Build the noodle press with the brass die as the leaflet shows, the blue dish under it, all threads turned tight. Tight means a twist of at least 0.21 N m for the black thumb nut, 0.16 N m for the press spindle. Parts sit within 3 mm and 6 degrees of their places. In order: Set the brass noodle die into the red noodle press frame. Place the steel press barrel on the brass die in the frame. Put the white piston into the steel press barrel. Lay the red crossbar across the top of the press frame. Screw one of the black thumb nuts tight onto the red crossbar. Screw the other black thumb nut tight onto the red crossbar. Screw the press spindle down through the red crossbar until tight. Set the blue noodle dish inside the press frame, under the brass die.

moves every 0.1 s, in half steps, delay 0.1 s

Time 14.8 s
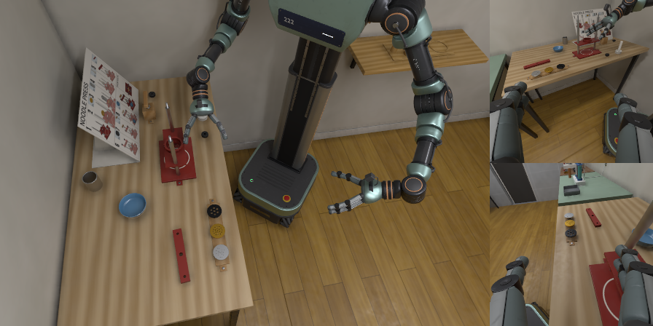C557 R477745434515550415401504485126t500425646i512574647m488574647e502701555 L589735375410541517524511597126t500575645i512426647m488426647e668689437

R500498503 L500498503
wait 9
B502503500
B507511500
B514522500
B521534500
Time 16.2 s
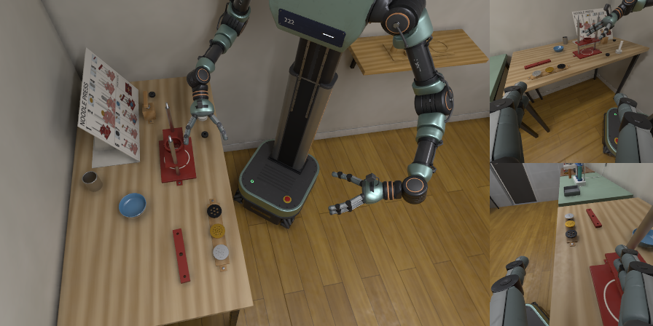C557 R478745433515550415401504485126t500425646i512574647m488574647e503701553 L590734374411542517524512596126t500575645i512426647m488426647e669689435

B526543501
B531550501
B534554501
B535556500
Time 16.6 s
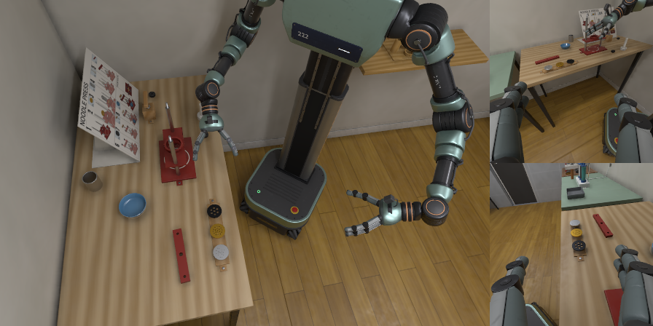C557 R491745409515550415401504485126t500425646i512574647m488574647e515701530 L603735351410541517523511597126t500575645i512426647m488426647e682689413

B534556500
B533553500
B529547501
B525541501
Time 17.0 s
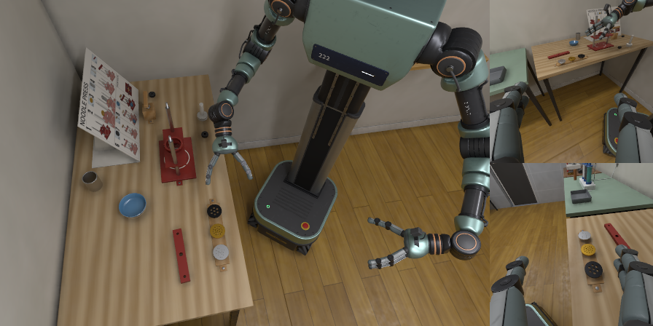C557 R504745386515551415401504485126t500425646i512574647m488574647e528701507 L616735327410541517523511597126t500575645i512426647m488426647e694689390

B520532500
B514522500
B506510500
hold
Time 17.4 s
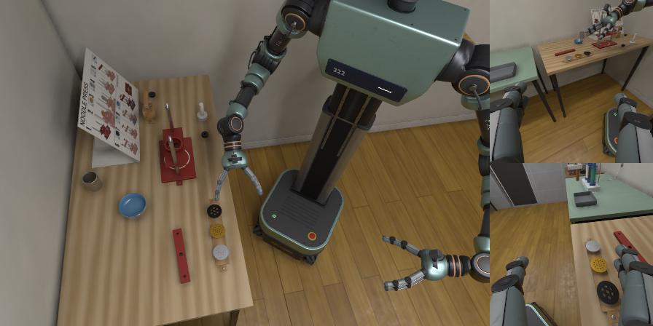C557 R510745375515551415401504485126t500425646i512574647m488574647e533701497 L622735317410541517523511597126t500575645i512426647m488426647e700688380

hold
hold
hold
hold
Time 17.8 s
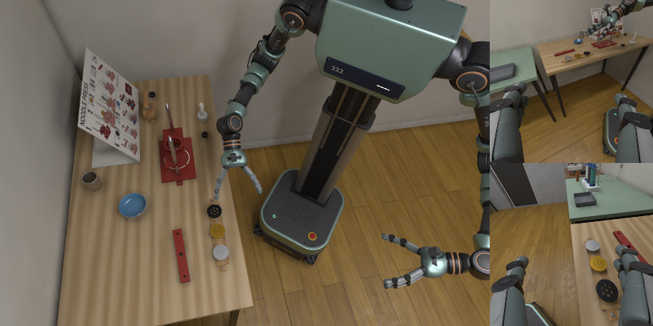C557 R509745377515550415401504485126t500425646i512574647m488574647e533701498 L621734319410541517523512597126t500575645i512426647m488426647e700688380

hold
hold
hold
hold
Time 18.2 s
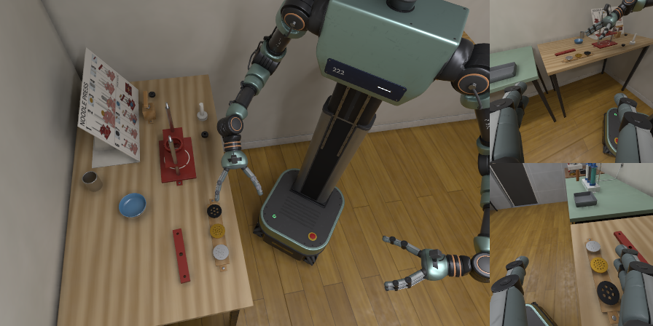C557 R509745376515550415401504485126t500425646i512574647m488574647e534701497 L621735318410541517523511597126t500575645i512426647m488426647e700689380

hold
R496504496507500502500t500506500i500494500m500494500
R492512489514500503500t500512500i500488500m500488500
R486518483524500505500t500511500i500489500m500489500
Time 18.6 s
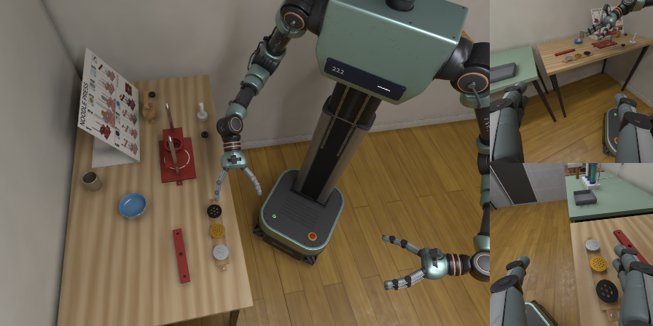C557 R508747375514554417401504485119t500431646i512567647m488567647e534702495 L621735318410541517523511597126t500575645i512426647m488426647e700689380

R481524480531498506500t500509499i500490499m500490499
R476528476534498506500t500507500i500489500m500489500
R475530474535498508500t500506500i500489500m500489500
R475530471535498508500t500506500i500488500m500488500
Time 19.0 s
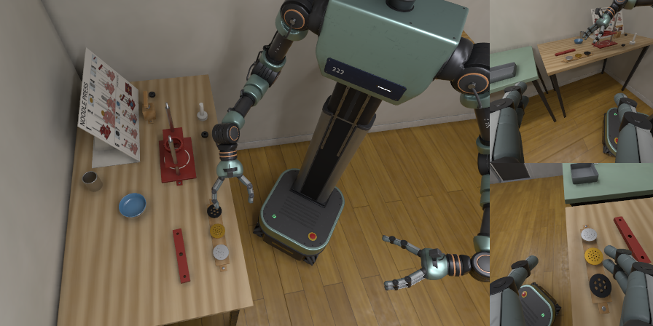C557 R504753370512573432401503485094t500442646i512553647m488553647e533706481 L621735318410541517523511597126t500575645i512426647m488426647e700689380

R475530471537498506500t500507499i500489497m500489497
R477530470537498506500t500507499i500489493m500489493
R475530468535498508500t500508500i500494496m500494496
R477532470537498509500t500509498i500497496m500497496
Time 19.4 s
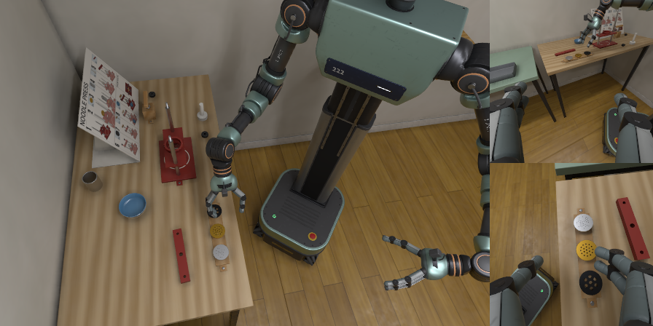C557 R499760364510588453401502484072t500450645i512540642m488540642e533708461 L621735318410541517523511597126t500575645i512426647m488426647e700689380

R475532471537498509500t500509494
R476530473535500508500t500500501i500497498m500497498
R479528476535500508500t500509501i500492498m500492498
R485524481534498506500t500503498i500499500m500499500
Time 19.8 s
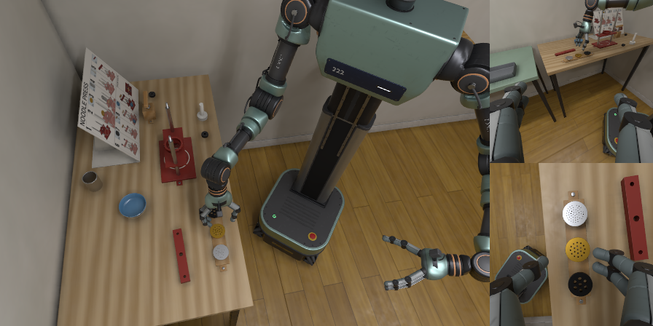C557 R494768359505597478401501483062t500457644i512536639m488536639e531703440 L621735318410541517523511597126t500575645i512426647m488426647e700688380

R489520486531498506500t500509497i500497500m500497500
R492516491525498506500t500511495i500495499m500495499
R497510497518498505500t500497497i500504500m500504500
R500506500511500503500t500494498
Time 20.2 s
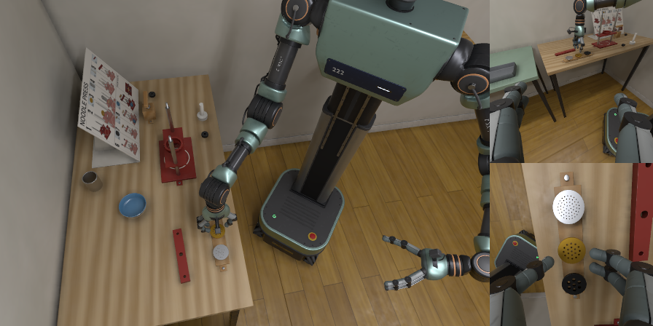C557 R492771357501600496402501482048t500468640i512533639m488533639e529697427 L621735318410541517523511597126t500575645i512426647m488426647e700688380

R501502501507500502500i500506501m500506501
R499500504504500501500
hold
hold
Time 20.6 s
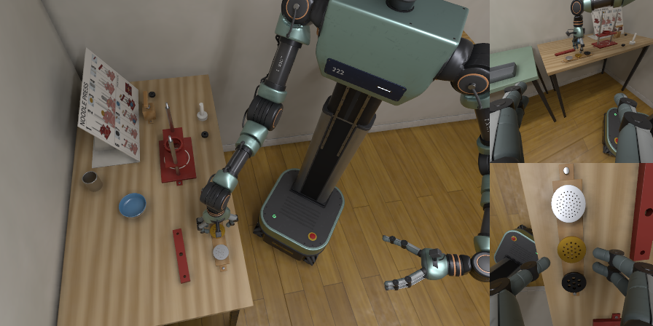C557 R492772357500600500402500482061t500460639i512539640m488539640e529696425 L621735318410541517523511597126t500575645i512426647m488426647e700688380

hold
R500500503
R500502503
R500518503
R499536501
R499544501
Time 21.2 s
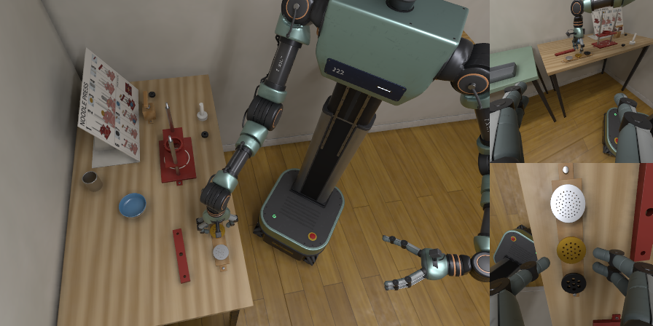C557 R492775357500600500402500482061t500460639i512539640m488539640e528695424 L621735318410541517523511597126t500575645i512426647m488426647e700688380

R499540501
R500530503
R499520504
hold
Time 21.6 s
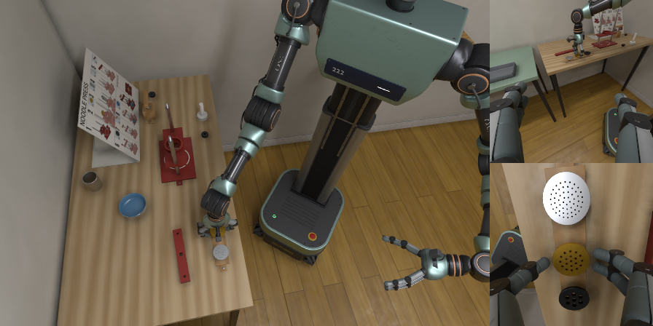C557 R492783356500600500402500482061t500460639i512539640m488539640e526692421 L621735318410541517523511597126t500575645i512426647m488426647e700688380

hold
hold
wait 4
Rt500504495i500495493m500495493
Rt500506492
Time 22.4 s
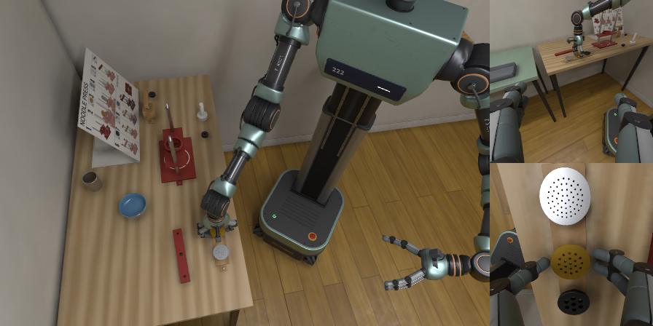C557 R492783356500600500402500482061t500460639i512539640m488539640e526692421 L621735318410541517523511597126t500575645i512426647m488426647e700688380

Ri500496493m500496493
Ri500496496m500496496
Rt500498504i500500501m500500501
Rt500499506i500499501m500499501
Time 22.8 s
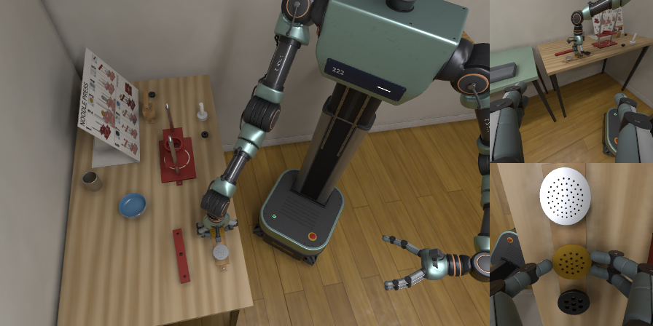C557 R492783357500600500402500482049t500466631i512532632m488532632e526692421 L621735318410541517523511597126t500575645i512426647m488426647e700688380

Rt500501505i500499501m500499501
Rt500503501i500496497m500496497
Rt500505497i500496497m500495497
Rt500505496i500496497m500495497
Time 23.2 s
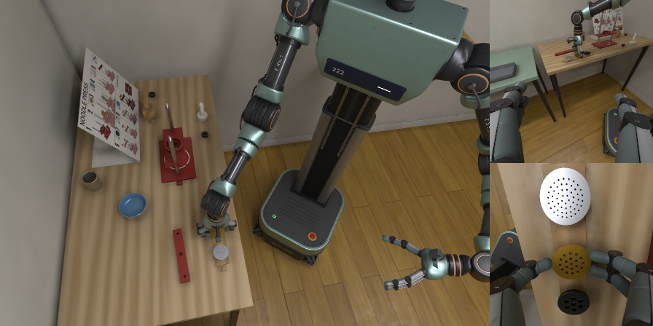C557 R492783356500600500402500482049t500465637i512531632m488531632e526692421 L621735318410541517523511597126t500575645i512426647m488426647e700688380

R501490504t500507494i500496498m500495498
R500478506i500496499
R503466517499496501500
R506460538500492503500t500505498i500495499
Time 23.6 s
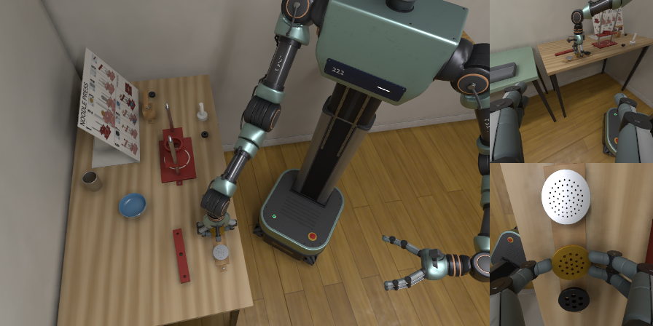C557 R492782357500600500402500482047t500466632i512530631m488531631e527693422 L621735318410541517523511597126t500575645i512426647m488426647e700688380

R513458565500488503500
R515460585499486501500
R515464596499484501500
R514464601499482501500
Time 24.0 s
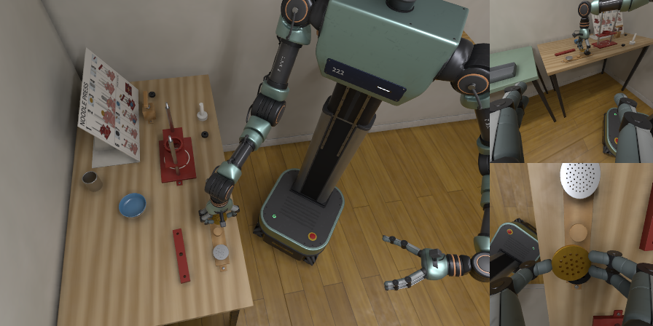C557 R494773368498600499403498474047t500466632i512530631m488531631e533703438 L621735318410541517523511597126t500575645i512426647m488426647e700688380

R511464601499480501500
R509466599499480501500
R507466602500478503500
R507466605500478503500
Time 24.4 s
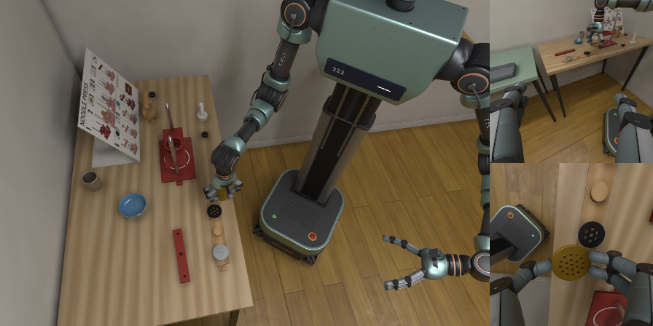C557 R497767388497600497408496462047t500466632i512530631m488531631e537708459 L621735318410541517523511597126t500575645i512426647m488426647e700688380

R504466605500478503500
R501468605500478503500
R498468602500476500500
R498468605500474500500
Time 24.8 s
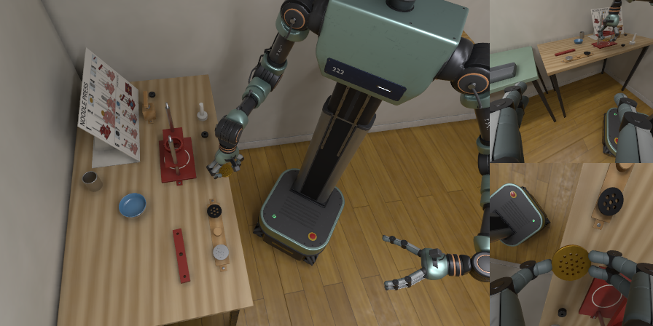C557 R498759412495600496416494446047t500466632i512530631m488531631e530703491 L621735318410541517523511597126t500575645i512426647m488426647e700689380

R498470602501472501500
R498474590503474500500
R497478578503474500500
R495484555501478499500
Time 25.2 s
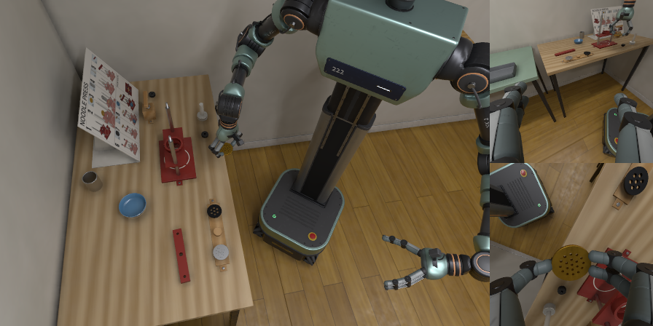C557 R497753432495600496429494430047t500466632i512530631m488531631e512681513 L621734318410541517523511597126t500575645i512426647m488426647e700689380

R497490534503484497500
R495496518503488497500t500504500i500495498m500494498
R497498508
hold
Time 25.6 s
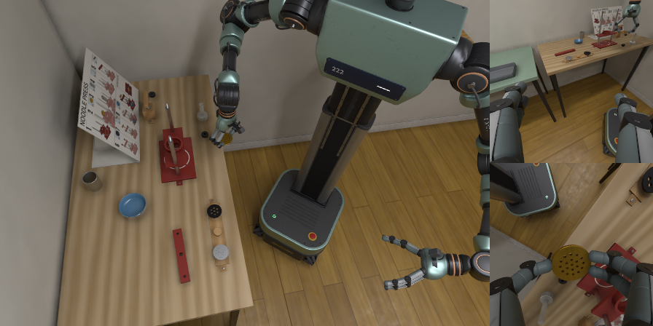C557 R496752439497600497437496422047t500466632i512530631m488531631e503671516 L621735318410541517523511597126t500575645i512426647m488426647e700689380

R500498503500500500500
hold
hold
B501497500
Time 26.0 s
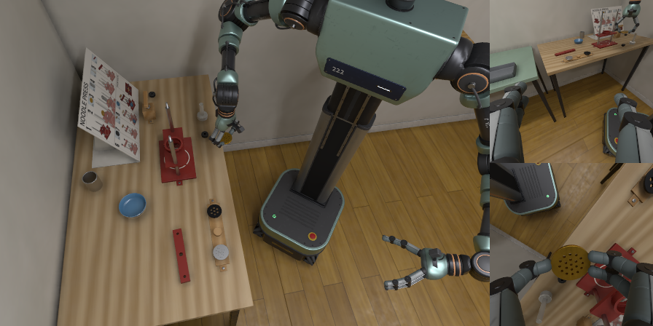C557 R496752439497600498437496422048t500465633i512530631m488530631e503670516 L621735318410541517523511597126t500575645i512426647m488426647e700689380

B505488500
B511474500
R493502501 B517460499
B521450499
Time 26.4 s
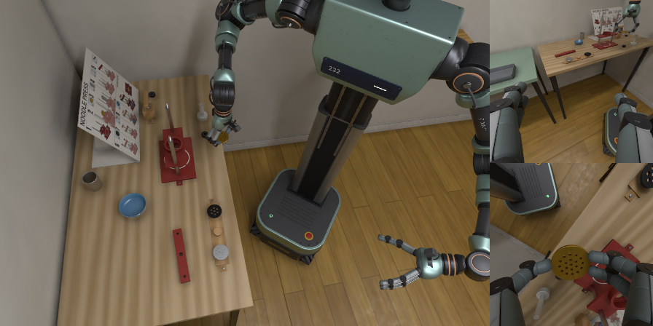C557 R488751440496600498437496422048t500465633i512530631m488530631e493670517 L613735319410541517523511597126t500575645i512426647m488426647e690689381

B523445499
B523444499
B521449499
B517460499
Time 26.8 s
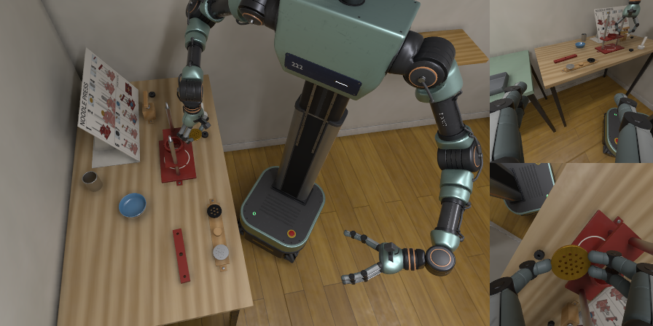C557 R460753443497600498437496423048t500465633i512530631m488530631e469671520 L585734322411542517524511596126t500575645i512426647m488426647e666689383

B512472499
B506487500
hold
hold
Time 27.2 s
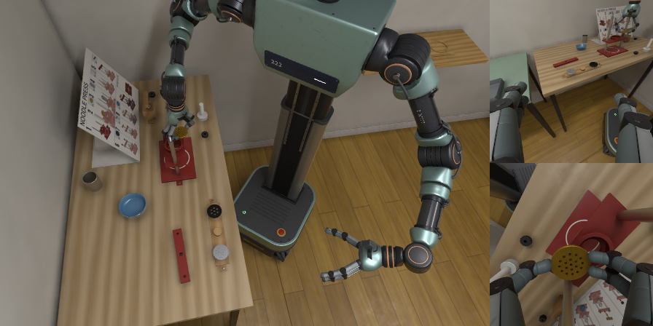C557 R452752444497600497437496423048t500465633i512530631m488530631e461671522 L577734323411542517524511596126t500575645i512426647m488426647e657688384

hold
hold
hold
hold
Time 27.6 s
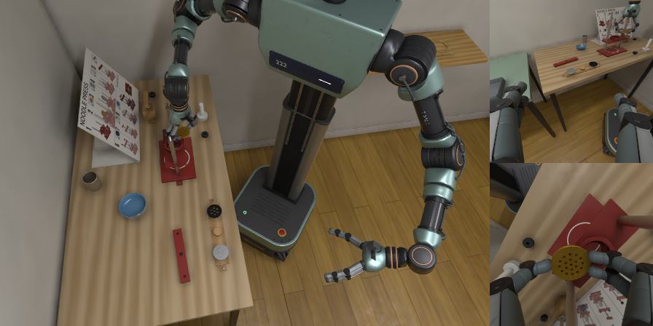C557 R454752444497600498437496423048t500465633i512530631m488530631e461671521 L579735322410541517524511596126t500575645i512426647m488426647e658689384

hold
hold
hold
R496502496501494499500
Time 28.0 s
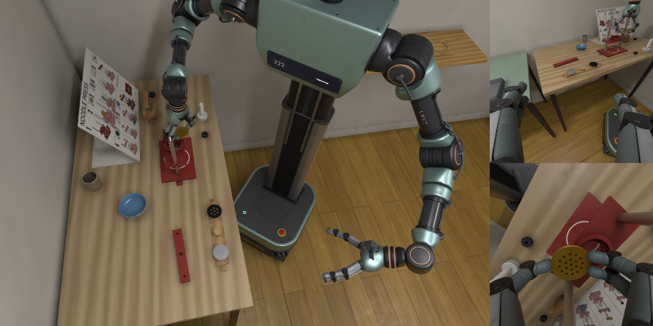C557 R454752444497600498437496423048t500465633i512530631m488530631e461671521 L578735323411541517524511596126t500575645i512426647m488426647e657689384

R487510487503488497500
R482516479503488497500
R482518473503490497500
R488514476
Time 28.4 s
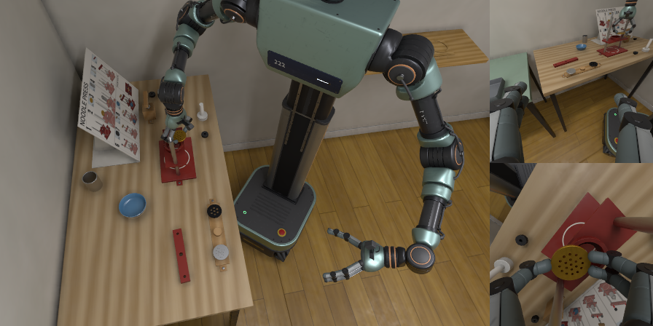C557 R450755440499600499443499418048t500465633i512530631m488530631e467681516 L578734323411541517524511596126t500575645i512426647m488426647e657689384

R493508482
R496502493500498500500
hold
hold
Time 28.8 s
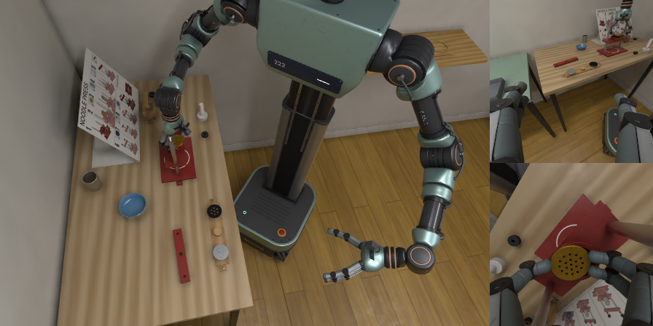C557 R449756437500600500444500417048t500465633i512530631m488530631e469685513 L578735322411541517524511596126t500575645i512426647m488426647e657689384

hold
hold
hold
hold
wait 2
